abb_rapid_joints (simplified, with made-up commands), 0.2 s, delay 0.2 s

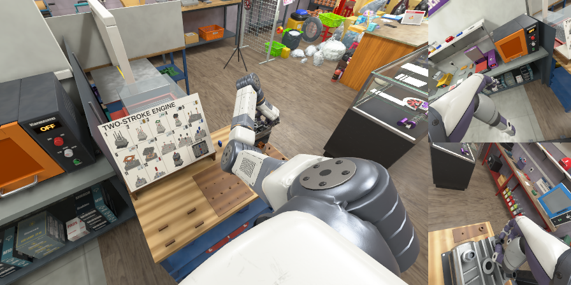R joints 43 18 51 63 -61 -104 85, 404 -664 242, 0 1 -100, -86 -51 -1, 4, tips 18 33 107, 18 60 108, 6 45 62, -10 43 56, -22 42 51. L joints -13 67 52 118 85 -95 16, 396 467 514, 0 -17 -98, -100 -1 0, 96, tips 15 12 123, 21 -106 124, 4 -106 125, -13 -107 122, -28 -104 102. Torso joints 904. Base. Head -44 47. Camera 108 -55 816, 49 -48 -73, -70 -72 0
T_ROB_R: MoveAbsJ [43.4,18.4,50.6,62.7,-61.0,-103.6,85.5], v10, fine, tool0;
T_ROB_R: g_MoveTo 4.3;
T_ROB_R: Set_thumb [18.0,33.2,106.9];
T_ROB_R: Set_index [18.2,59.9,107.9];
T_ROB_R: Set_middle [6.4,45.1,62.4];
T_ROB_R: Set_ring [-10.2,42.9,55.5];
T_ROB_R: Set_little [-21.9,41.8,50.6];
T_ROB_L: MoveAbsJ [-13.0,67.2,52.1,117.5,84.7,-94.7,16.0], v10, fine, tool0;
T_ROB_L: g_MoveTo 96.0;
T_ROB_L: Set_thumb [15.0,12.0,123.1];
T_ROB_L: Set_index [21.1,-105.6,124.2];
T_ROB_L: Set_middle [4.0,-106.2,125.3];
T_ROB_L: Set_ring [-12.6,-106.9,121.5];
T_ROB_L: Set_little [-28.2,-104.4,102.2];
Set_torso [904.3];
Set_base [0.0,0.0,0.0];
Set_head [-44.1,46.9];

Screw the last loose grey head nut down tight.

T_ROB_R: MoveAbsJ [27.0,13.8,49.4,87.7,-36.9,-86.8,38.5], v500, fine, tool0;
T_ROB_R: g_MoveTo 11.9;
T_ROB_R: Set_thumb [18.0,28.5,106.8];
T_ROB_R: Set_index [18.1,64.8,107.9];
T_ROB_R: Set_middle [6.4,44.7,70.1];
T_ROB_R: Set_ring [-10.1,41.4,60.5];
T_ROB_R: Set_little [-22.0,39.6,54.9];
T_ROB_L: MoveAbsJ [-13.0,67.2,52.0,117.6,84.7,-94.7,16.0], v10, fine, tool0;
Set_base [0.0,-0.1,0.0];
